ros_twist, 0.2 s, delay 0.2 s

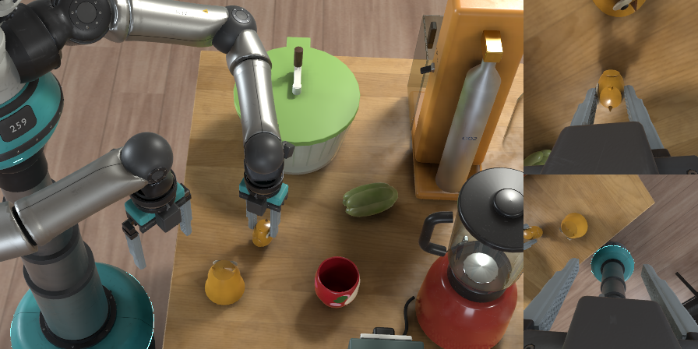R 398 52 283, 0 0 -100, 0 -100 0, 80. L 373 287 51, 1 -1 -100, -92 -40 -1, 34. Camera 995 -283 1418, -43 39 -82, 67 74 0

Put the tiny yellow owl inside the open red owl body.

right_twist: {linear: {x: 0.000, y: 0.000, z: 0.000}, angular: {x: 0.00, y: 0.00, z: 0.00}}
right_gripper: {position: 0.080}
left_twist: {linear: {x: 0.001, y: -0.002, z: 0.077}, angular: {x: 0.00, y: 0.00, z: 0.15}}
left_gripper: {position: 0.031}
